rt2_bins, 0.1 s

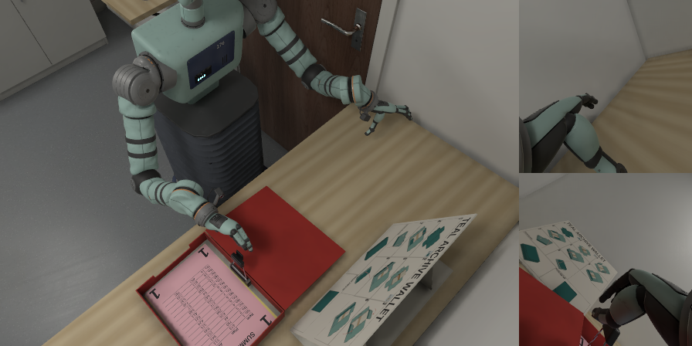R 602 -326 130, 71 4 -71, 71 5 71, 5, tips 13 27 104, 13 52 105, 5 37 63. L 616 272 72, 31 -2 -95, -45 -88 -13, 81, tips 12 31 89, 18 -110 89, 4 -111 91. Base. Camera 953 -542 1048, -44 36 -83, 70 71 -7

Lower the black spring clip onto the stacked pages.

0 128 121 129 128 128 128 240 128 128 128 128 128 128 128 128 128 128 128 128 128 128 128 0 128 128 128 128 128 128 128 128 128 128 128 128
